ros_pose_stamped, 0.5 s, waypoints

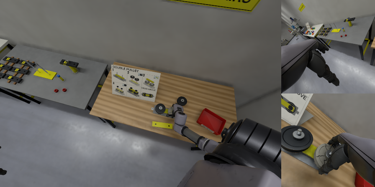R 232 -452 919, 1 0 -100, 52 -85 0, 82, tips 14 -1 126, 25 95 125, 5 96 125, -11 40 63, -27 38 56. L 592 425 1312, 0 0 -100, -100 0 0, 96, tips 15 12 123, 26 -105 124, 5 -106 125, -16 -106 122, -40 -102 103. Base. Camera 205 -43 1883, 32 -30 -90, -69 -73 0
right_pose: {position: {x: 0.2319, y: -0.4522, z: 0.9191}, orientation: {x: 0.963, y: 0.270, z: 0.003, w: 0.001}}
right_gripper: {position: 0.0821}
right_thumb: {thumb_x: 0.0139, thumb_y: -0.0015, thumb_z: 0.1257}
right_index: {index_x: 0.0249, index_y: 0.0952, index_z: 0.1252}
right_middle: {middle_x: 0.0050, middle_y: 0.0961, middle_z: 0.1251}
right_ring: {ring_x: -0.0114, ring_y: 0.0402, ring_z: 0.0626}
right_little: {little_x: -0.0271, little_y: 0.0378, little_z: 0.0562}
left_pose: {position: {x: 0.5924, y: 0.4250, z: 1.3124}, orientation: {x: -0.708, y: 0.707, z: 0.000, w: 0.000}}
left_gripper: {position: 0.0960}
left_thumb: {thumb_x: 0.0150, thumb_y: 0.0120, thumb_z: 0.1231}
left_index: {index_x: 0.0259, index_y: -0.1054, index_z: 0.1244}
left_middle: {middle_x: 0.0050, middle_y: -0.1062, middle_z: 0.1253}
left_ring: {ring_x: -0.0161, ring_y: -0.1063, ring_z: 0.1217}
left_little: {little_x: -0.0397, little_y: -0.1020, little_z: 0.1032}
base: {forward: 0.0000, left: 0.0000, turn_left: 0.000}

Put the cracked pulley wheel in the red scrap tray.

right_pose: {position: {x: 0.2212, y: -0.4580, z: 0.9911}, orientation: {x: 0.968, y: 0.249, z: -0.002, w: 0.000}}
right_gripper: {position: 0.0664}
right_thumb: {thumb_x: 0.0172, thumb_y: 0.0432, thumb_z: 0.1231}
right_index: {index_x: 0.0229, index_y: 0.0691, index_z: 0.1252}
right_middle: {middle_x: 0.0050, middle_y: 0.0709, middle_z: 0.1221}
right_ring: {ring_x: -0.0115, ring_y: 0.0412, ring_z: 0.0569}
right_little: {little_x: -0.0272, little_y: 0.0388, little_z: 0.0522}
left_pose: {position: {x: 0.5920, y: 0.4249, z: 1.3123}, orientation: {x: -0.707, y: 0.707, z: 0.000, w: 0.000}}
